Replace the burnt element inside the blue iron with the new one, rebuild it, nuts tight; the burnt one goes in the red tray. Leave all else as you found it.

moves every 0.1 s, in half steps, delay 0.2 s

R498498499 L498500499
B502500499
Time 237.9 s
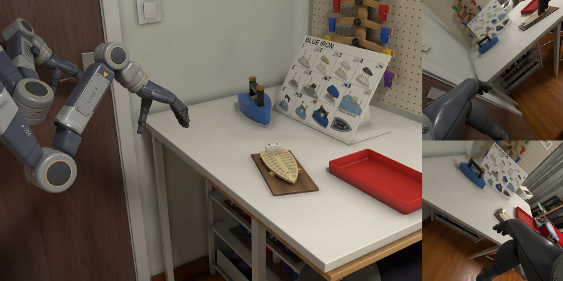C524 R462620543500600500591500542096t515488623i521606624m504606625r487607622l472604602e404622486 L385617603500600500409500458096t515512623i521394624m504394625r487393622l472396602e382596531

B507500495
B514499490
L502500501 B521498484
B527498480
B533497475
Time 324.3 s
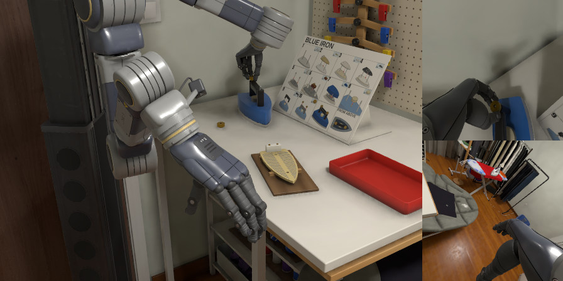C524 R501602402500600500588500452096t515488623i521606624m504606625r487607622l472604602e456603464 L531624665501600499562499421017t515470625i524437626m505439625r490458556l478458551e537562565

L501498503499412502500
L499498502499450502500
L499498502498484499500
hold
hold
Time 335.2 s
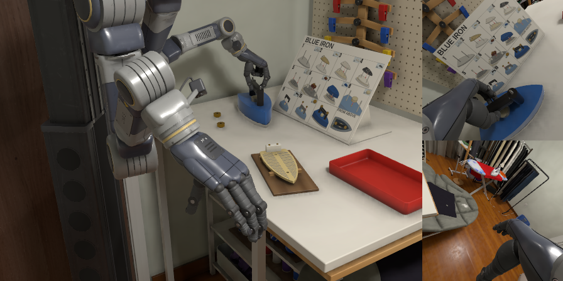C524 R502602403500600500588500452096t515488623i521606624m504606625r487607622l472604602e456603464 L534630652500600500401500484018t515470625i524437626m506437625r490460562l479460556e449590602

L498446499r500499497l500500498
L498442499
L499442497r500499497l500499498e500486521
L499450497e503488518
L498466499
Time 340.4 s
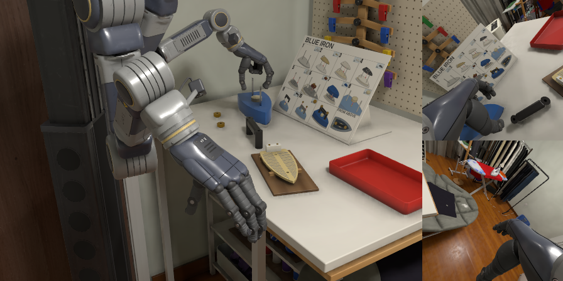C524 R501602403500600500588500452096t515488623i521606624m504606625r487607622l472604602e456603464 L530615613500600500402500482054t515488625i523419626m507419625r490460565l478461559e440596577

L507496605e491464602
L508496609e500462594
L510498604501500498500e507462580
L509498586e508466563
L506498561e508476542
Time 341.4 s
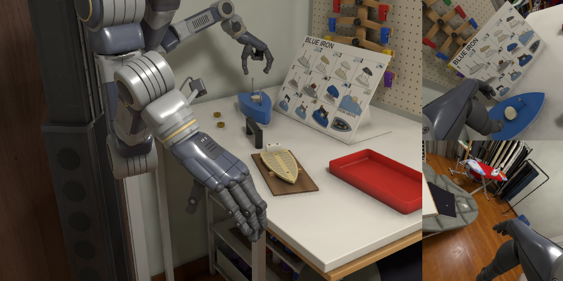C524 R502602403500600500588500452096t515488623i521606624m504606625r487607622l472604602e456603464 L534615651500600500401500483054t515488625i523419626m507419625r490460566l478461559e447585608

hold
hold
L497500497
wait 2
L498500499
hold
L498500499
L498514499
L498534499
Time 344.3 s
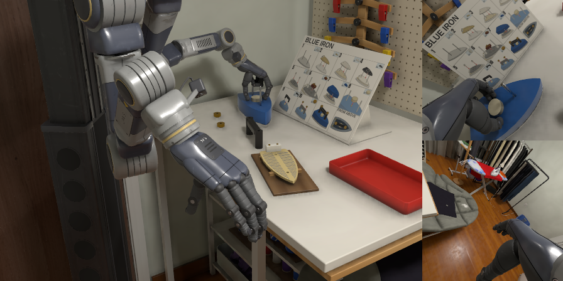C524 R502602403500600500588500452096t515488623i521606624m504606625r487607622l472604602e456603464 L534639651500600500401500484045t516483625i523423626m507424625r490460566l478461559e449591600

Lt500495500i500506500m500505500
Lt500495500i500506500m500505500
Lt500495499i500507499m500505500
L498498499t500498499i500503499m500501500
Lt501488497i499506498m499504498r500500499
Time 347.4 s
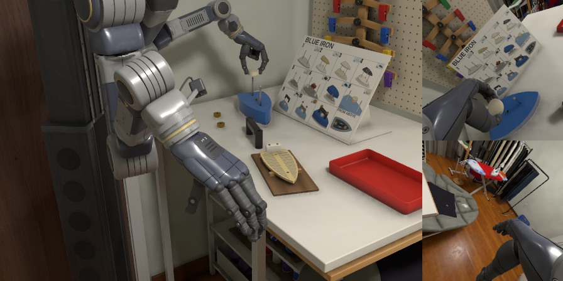C524 R502602403500600500588500452096t515488623i521606624m504606625r487607622l472604602e456603463 L530614647500600500401500484029t515476624i524432626m506432625r490458556l478458551e440582609

L433498412t504476493i498515496m500510496
L431500412t504473491i497517495m500510496
L432504414t504472491m499510496
L436518417e438466395
L438536422e431444399
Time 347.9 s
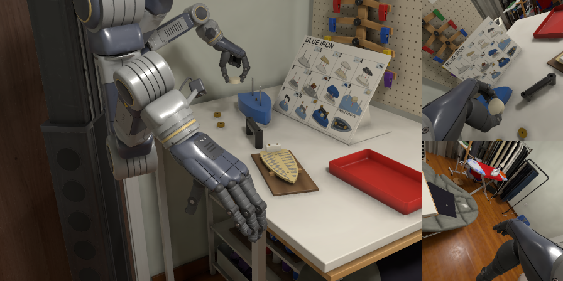C524 R501602403500600500588500452096t515488623i521606624m504606625r487607622l472604602e456603463 L512614624500600500401501484027t515476624i524432626m507434624r490457556l478458551e429588582

L445560433e442440409
L458580447e452444439
L475596467t503476493i498516495m500508497e469462478
L488602486t502481495i499513496m501506498e490488499
L495596496t503478493i498515495m500507497e509512497
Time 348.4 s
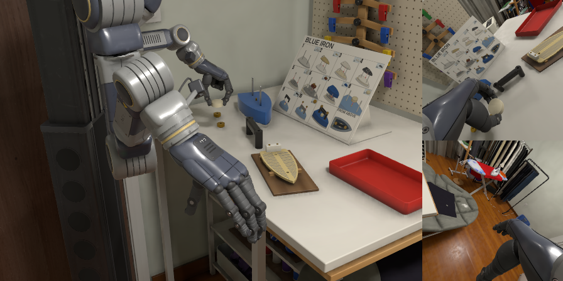C524 R501602402500600500588500452096t515488623i521606624m504606625r487607622l472604602e456603464 L498629605500600500401500484027t515475624i523432626m506434624r490457556l478458551e413575557

L498580499t503475492i498516495m500509497
L500554500t503472491i498517495m500510497
L500532500
L497522501t503476493i498515496m500508497
L499516502t503481495i498513497m500506498
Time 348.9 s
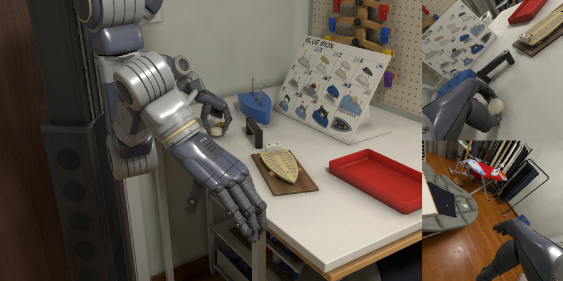C524 R501602403500600500588500452096t515488623i521606624m504606625r487607622l472604602e456603463 L497651604500600500401500484027t515476624i524432625m506434625r490457556l478458551e414577557

L500508500
Li498513496
Lt503477493i497515495m500507497
Lt503474492i497516495m499509496
Lt502481495i498512497m500507498
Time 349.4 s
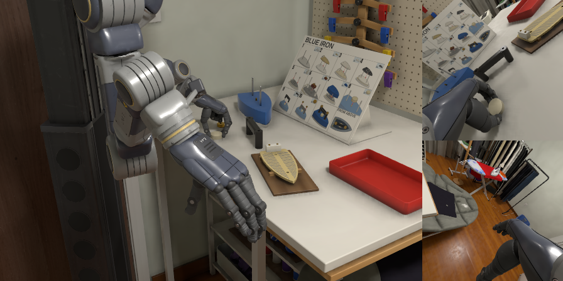C524 R501602402500600500588500452096t515488623i521606624m504606625r487607622l472604602e456603463 L497653604500600500401500484028t515476624i524432626m507434625r490457556l478458551e415577557

Lt500494499i500504500m500502500
Lt500501500i501499500m501499500
L499500502t500502500i500498500m500498500
Lt500503500i500496500m500496500
Lt500504500i500494500m500494500
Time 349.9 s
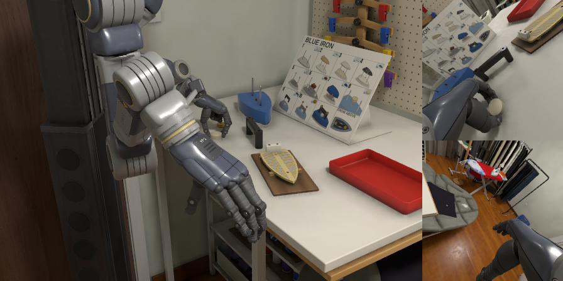C524 R501602402500600500588500452096t515488623i521606624m504606625r487607622l472604602e456603463 L497653604500600500401500484031t515478625i524431626m507433625r490457556l478458551e415577557

L500496500t500512500i500486500m500487500r500500503l500501501
L500482500t500509500i500485499r500502506l501502505
L500462500t500506499i499492499r501504505l500502504
L499436502500498500500t500501500i500499500r500502505l501501506
L499416502i500503500r500499503e480476502
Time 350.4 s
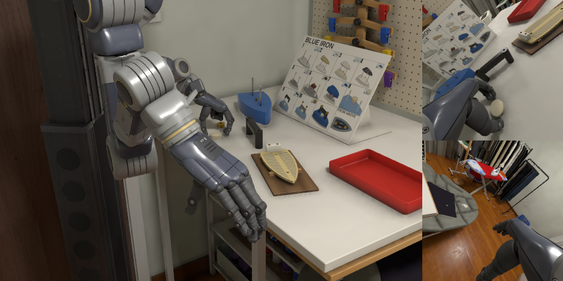C524 R501602403500600500588500452096t515488623i521606624m504606625r487607622l472604602e456603463 L497650604500600500401500484055t515488625i524417625m507420625r490458560l478460553e414577557

L503404505r500499503l501500504
L509402511t500499500i500501500r500500502l500500502
L521406521499500497500
L532416533500500494500r500501501
L547440550501500490500e532540564
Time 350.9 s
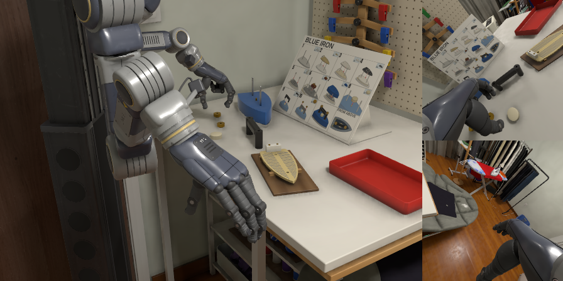C524 R501602402500600500588500452096t515488623i521606624m504606625r487607622l472604602e456603463 L499626606500600500401500483054t515488625i524419625m507419625r490459565l479460559e411573558

L561466565504500489500e542542582
L567486573504500489500l501500501e553542579
L569498576502500488500e560540569
L569502574502500488500e560532565
L567502573504500487500e554522563
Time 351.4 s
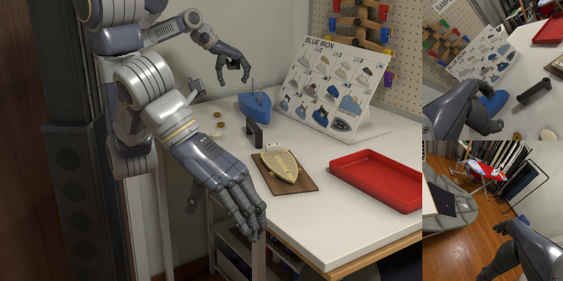C524 R501602403500600500588500452096t515488623i521606624m504606625r487607622l472604602e456603463 L514614622509600501402509483054t515488624i524418625m507419625r490460566l479461559e420583576

L564502570504500487500e544510560
L556502561504498489500
L540500546504498493500
L524500531504500495500
L508500515
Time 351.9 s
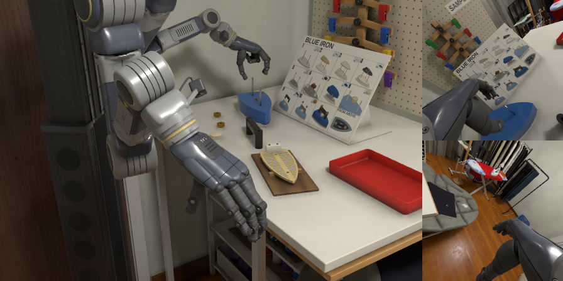C524 R502602403500600500588500452096t515488623i521606624m504606625r487607622l472604602e456603464 L533614640520598502403520483054t515488624i524418625m507419625r490460566l479461560e435588594

L499500504
hold
hold
hold
hold
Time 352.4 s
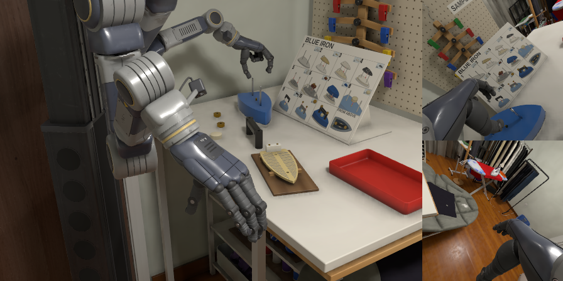C524 R501602403500600500588500452096t515488623i521606624m504606625r487607622l472604602e456603464 L535614643521598503404522484054t515488624i524418625m507419625r490460566l479461560e436587597

hold
L498500499
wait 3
Lt500502500i500497500m500499500
Lt500515500i500483497m499490499r500500507l500501502
Lt500532495i499466491m499478497r498488532l500500517
Lt498540487i497460485m498462489r495452548l496477541
Lt498535482i497468484m498464486r495422536l492435537
Lt500521485r498422509l488419510
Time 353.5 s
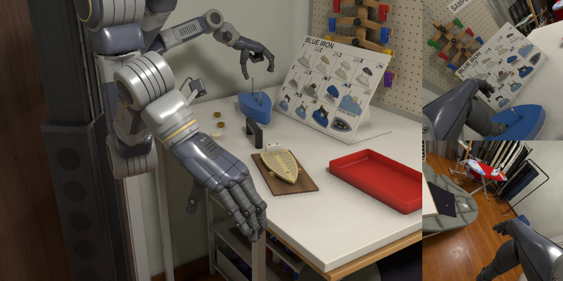C524 R501602403500600500588500452096t515488623i521606624m504606625r487607622l472604602e456603464 L535615643521598503404522484080t515501625i524403623m506409624r490460576l479462564e436587597

Lm499486492r502456493l490436485
Lr503481492l498470480
L498500499t501500500i500500501m500498500r501494497l502493494
L498510499t501492507i500509508m500510509r500506507l505507507
L500524500t500488510i500512510m500513510r500511509
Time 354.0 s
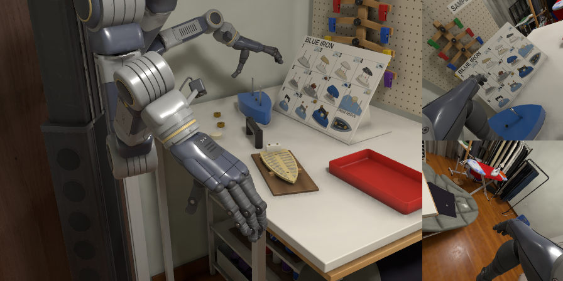C524 R501602403500600500588500452096t515488623i521606624m504606625r487607622l472604602e456603464 L535615643521598503404522484096t514536606i521371607m504371609r487375608l467379588e436587597

L500546500t500488509i500513510m500514509r500512509l502510509
L499570497t500491506i500506504m500507504r500506504l501504504
L499586497t500494503i500506504m500504503r500503502l500503503
L498590499t500496502
L498580499t500500501i500502501m500501500
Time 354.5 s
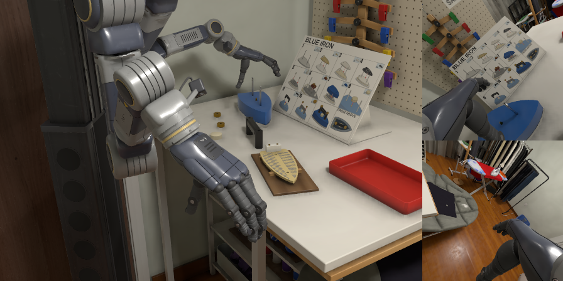C524 R501602403500600500588500452096t515488623i521606624m504606625r487607622l472604602e456603464 L535625643521598503404522484096t515524617i521383618m504385620r488384616l472387596e438590594

L498562499t500496501i500507503m500504501
L498542499t500502499i500501500m500501500
L499526497t500493502i500503502m500502501
L498514499t500501500i500497499m500498500
hold
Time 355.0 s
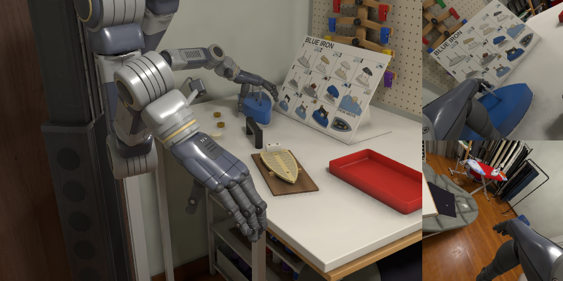C524 R502602403500600500588500452096t515488623i521606624m504606625r487607622l472604602e456603464 L535645643521598503404522484096t515519619i521390621m504388622r488385617l472389597e441593589

hold
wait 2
Lt500495503i500506503m500506503r500505503l500509506
Lt500494503
Lt500493503i500506503m500506503r500505503
Lt500493502i500505502m500505501r500505502
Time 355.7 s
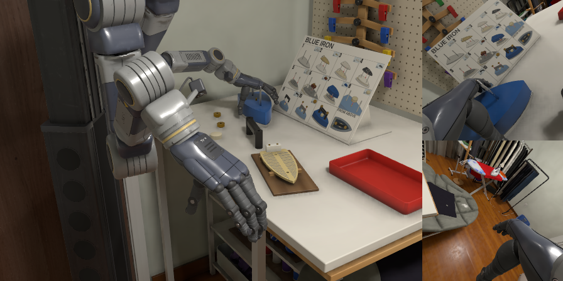C524 R502602403500600500588500452096t515488623i521606624m504606625r487607622l472604602e456603464 L535647643521598503404522484096t515519620i521388621m504387622r488386618l471390598e442593589

Lt500495502m500505501r500505502
Lt500497501i500503501r500505501
Lm500506501r500505500l500497498
Lt500499500i500505501m500505500r500501500
Lt500498501i500508501m500505500r500499500
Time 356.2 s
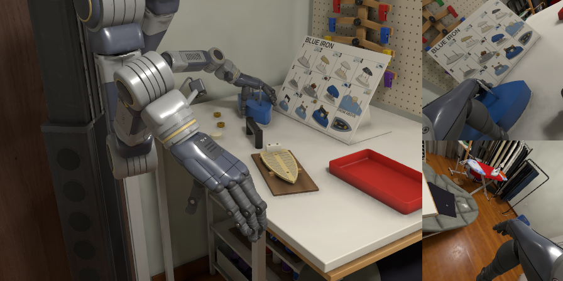C524 R502602403500600500588500452096t515488623i521606624m504606625r487607622l472604602e456603464 L535646643521598503404522484096t515510624i521396624m504396625r488394621l472397603e442593589

Lm500499500l500498499
Lt500496501i500501500m499500500r500501500
Lt500478503i500508502m500505500r500503501
Lt501461502i500517502m500511500r500505501l501503502
Lt502452498i499526502m500515500r500508502
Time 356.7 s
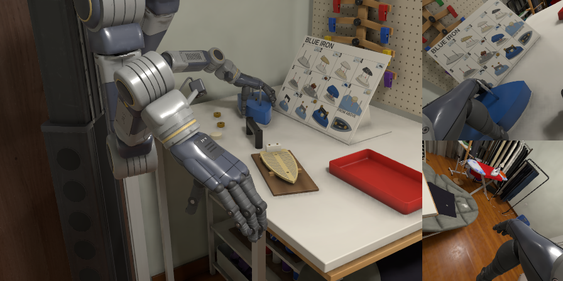C524 R502602403500600500588500452096t515488623i521606624m504606625r487607622l472604602e456603464 L535647643521598503404522484094t515509624i521401625m504399625r488394621l471393601e442593589

L500498500m501516500
L500490500t501455498l500502501
L498480499m501516500l500502501
L498468499l500501500
L500456500t499455498l500498499
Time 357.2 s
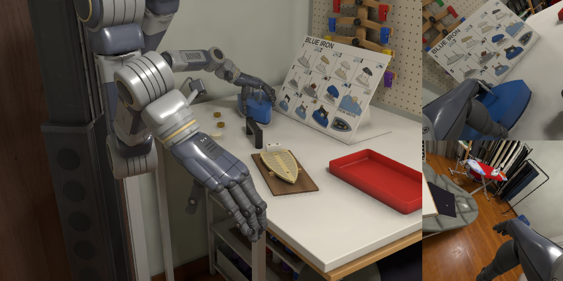C524 R502602403500600500588500452096t515488623i521606624m504606625r487607622l472604602e456603464 L535645643521598503404521484088t516504625i521402625m504399625r487395622l472397603e442593589

L498442499
L498432499e491494508
L498428499
L500428500t498456498l500502501
L498432499
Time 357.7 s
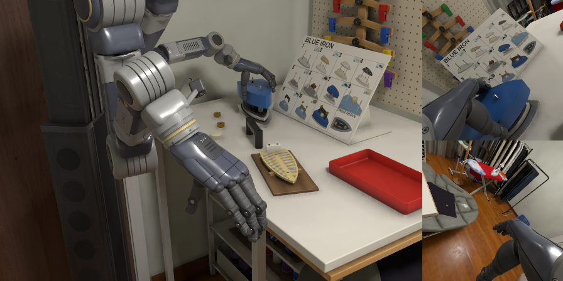C524 R501602403500600500588500452096t515488623i521606624m504606625r487607622l472604602e456603464 L535631643521598503404522484088t516504625i521402625m504399625r487396622l472396602e439592591

L498436499
L498450499m501516500r501507501l500499499
L499468497
L498486499
Lt497456498l500498499
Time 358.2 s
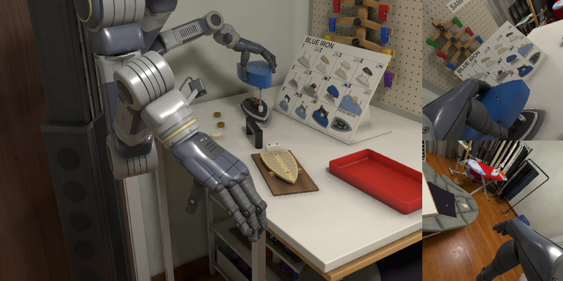C524 R501602403500600500588500452096t515488623i521606624m504606625r487607622l472604602e456603464 L535615643521598503404522484088t516504625i521402625m504399625r487396622l472397603e437588597

L498498499
hold
L499498496
L507498485503498499500
L516496469
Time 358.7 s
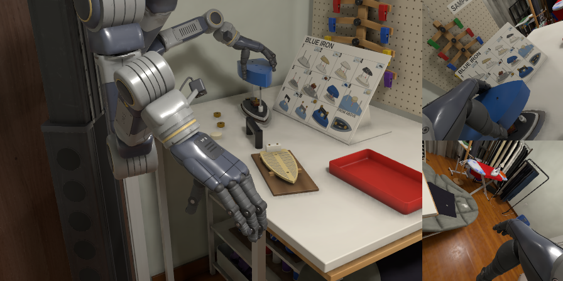C524 R502602403500600500588500452096t515488623i521606624m504606625r487607622l472604602e456603464 L535614643521598503404522484088t514504625i521402625m504399625r488395621l472395602e436587597

L527496446502498501500
L538498426501496503500
L545498416500494500500
L548496412500494500500t499456498m502517500r501509502
L546496412500494500500
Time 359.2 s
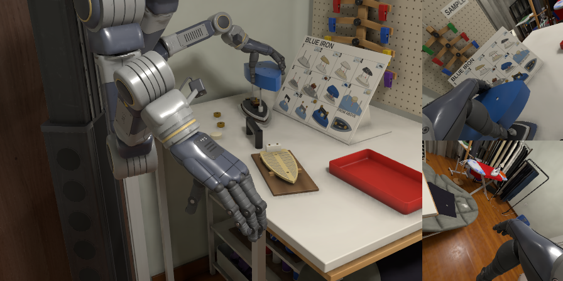C524 R501602403500600500588500452096t515488623i521606624m504606625r487607622l472604602e456603464 L542615630521598505404521481088t514504625i521402625m504399625r488395621l472395602e439591592

L546496412502494501500
L546498414502494501500
L546504414500496500500
L545518416500496500500
L541534421502494501500
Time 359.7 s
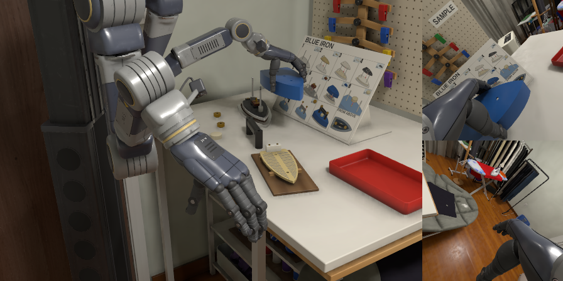C524 R502602403500600500588500452096t515488623i521606624m504606625r487607622l472604602e456603464 L556615605520598506405521475088t514504625i521402625m505399625r488395621l472395602e450599581

L535554433502494501500
L526572449500496500500
L516586469500496500500
L507590485500494500500t500457498r500508502
L499580496500494500500
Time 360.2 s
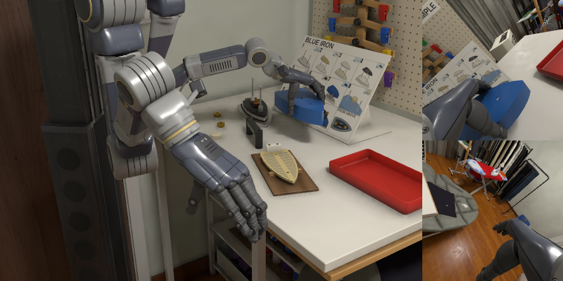C524 R502602402500600500588500452096t515488623i521606624m504606625r487607622l472604602e456603464 L567629587519598508407521471088t514504625i521402625m505399625r488395621l472395602e455601577

L496564499e498498508
L497542501502498501500e500500506
L497524501
L498516499
L497512501
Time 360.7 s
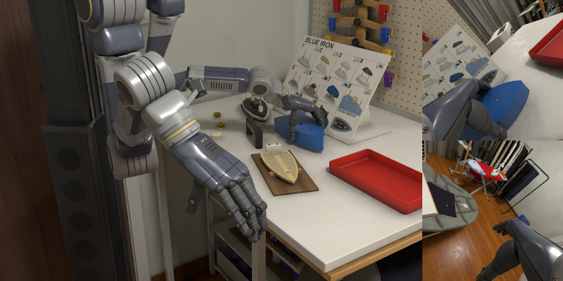C524 R502602403500600500588500452096t515488623i521606624m504606625r487607622l472604602e456603464 L567647586519598509408521467087t514504625i521404626m505400625r488396622l472395602e455600578

L498506499t502457498m500516500
hold
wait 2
Lt502470501i499516502m500511501r500505501
L497502501499498497500t500491501i500505501m500503500r500501500
Lt500501500i500499500m500499500r500499500l500499499
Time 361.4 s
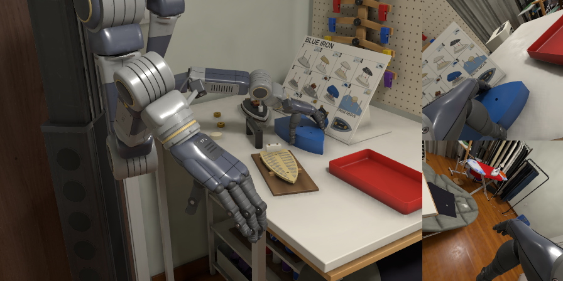C524 R502602402500600500588500452096t515488623i521606624m504606625r487607622l472604602e456603463 L567649586518598509408520468087t514504625i521403626m504400625r488396622l472395602e455600578

L497502501500500500500t500502500i500498500m500498500r500498500l500497498
Lt500502500i500497500m500496500r500496499l500496497
Lt500502500i500496500m500495500r500496498l500495497
Lt501512494i500486494m500488495r500490494l499489492
L497496501t502515493i500485493m500491496l500492493
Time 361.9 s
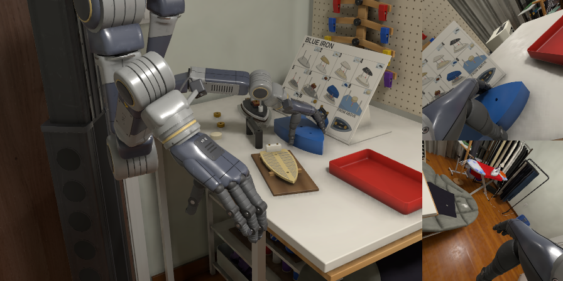C524 R502602402500600500588500452096t515488623i521606624m504606625r487607622l472604602e456603463 L567650586518598509408520467094t513508624i521400625m504398626r488394622l472393600e455600578

L497482501t502515492i500489494r500496498l500496497
L497462501t501504498i500497498m500498499l500501501
L497436501t500499501i500502501l500503502
L497414503l500504503
L493404510t500497500
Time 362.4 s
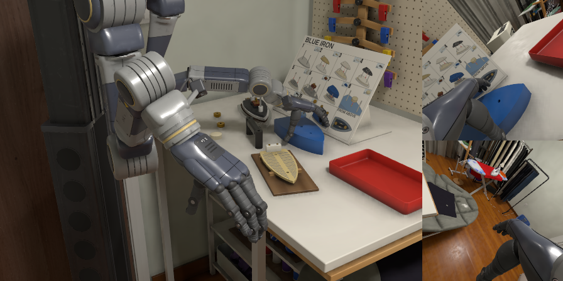C524 R502602403500600500588500452096t515488623i521606624m504606625r487607622l472604602e456603463 L567646586519598509408520467096t515524617i521385619m504387622r488385617l472385594e455600578

L487404523
L477418547499504502500t500499500
L466438569498506506500
L457466583498506508500e512504481
L453488590498506508500e520504477
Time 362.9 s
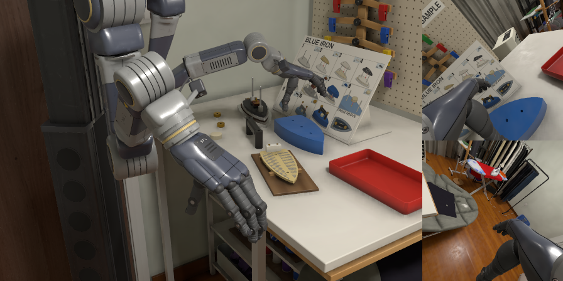C524 R502602402500600500588500452096t515488623i521606624m504606625r487607622l472604602e456603463 L564622592518598509407520468096t515519619i521387620m504386621r488386617l472389597e456601575

L457496585498508508500e547508450
L460500574498506508500e596504415
L462504568498506508500e637492411
L461500578500506506500e650480450
L460498582500506506500e631474503
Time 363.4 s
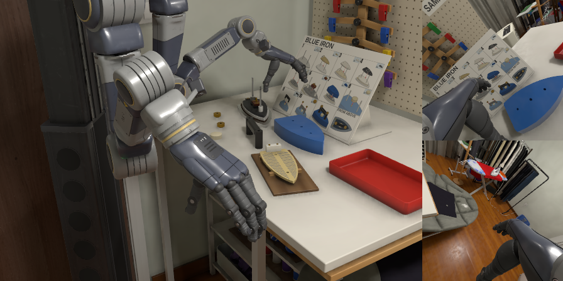C524 R501602403500600500588500452096t515488623i521606624m504606625r487607622l472604602e456603464 L553617614512599504404512473096t515520619i521387620m504386621r488386617l472389597e469602562

L455498591500506508500e608472544
L449498595500508508500e587472571
L450498593498508508500e567470581
L456498583498506506500e547472579
L466498561501502504500e527480561
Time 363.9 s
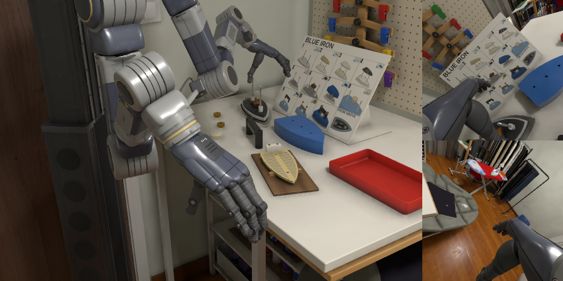C524 R502602402500600500588500452096t515488623i521606624m504606625r487607622l472604602e456603464 L541617637506600502402506480096t515520619i521387620m504386621r488386617l472389597e502596564

L475500538501502504500e513488538
L486498517
hold
hold
L498500499
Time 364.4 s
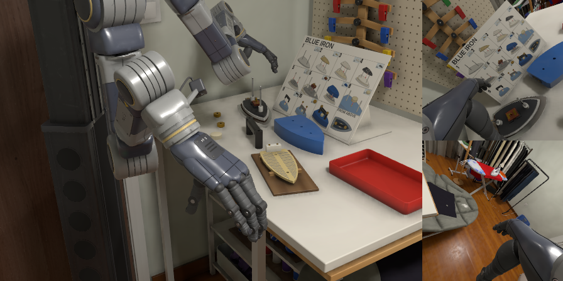C524 R502602403500600500588500452096t515488623i521606624m504606625r487607622l472604602e456603463 L534617651501600501401502483096t515520619i521387620m504386621r488386617l472389597e510590579

hold
hold
Lt500498501i501502501m500501500r500509502l500502501
L498498499t500496503i502504503m501503502r500540500l501518509
Lt500494504i502506504m502506504r501568475l505556502
Lt500494503i502506503m502506503r502561454l507569475
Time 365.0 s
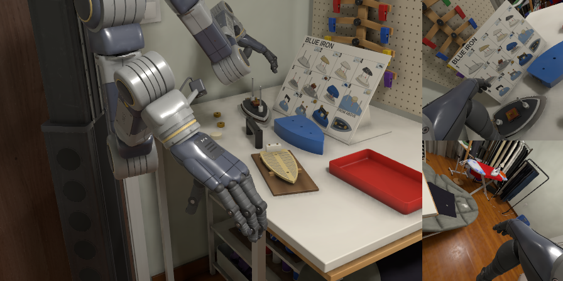C524 R502602403500600500588500452096t515488623i521606624m504606625r487607622l472604602e456603464 L534617651501600501401502483096t515519619i522388621m504387621r488391619l472390598e510591579

Lm501505502r502534451l505551455
Lr501508471l502518462
Lr501501489l501501481
Lr500500496
hold
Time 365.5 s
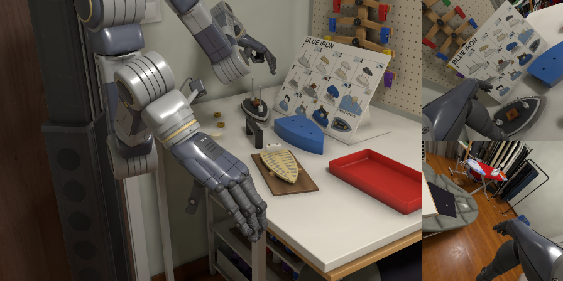C524 R502602403500600500588500452096t515488623i521606624m504606625r487607622l472604602e456603464 L534617651501600501401502483096t515512623i524394624m506394625r490460569l478461564e510591579

Ll500500499
Ll500500499
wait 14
L498514499t500498501i500502501m500502500
L498534499
L496560499
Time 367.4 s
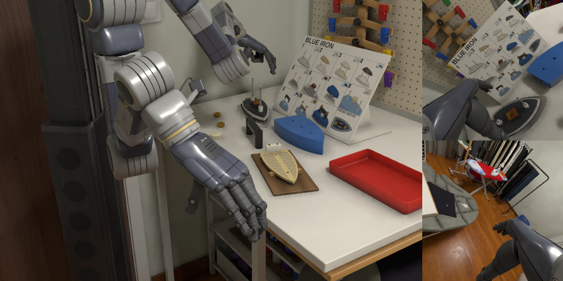C524 R502602403500600500588500452096t515488623i521606624m504606625r487607622l472604602e456603464 L534617651501600501401502483096t515512623i524394624m506394625r490460566l479461560e510591579

L498578499498500499500
L498588499
L498590499
L498574499e488506492
L498554499e495502494
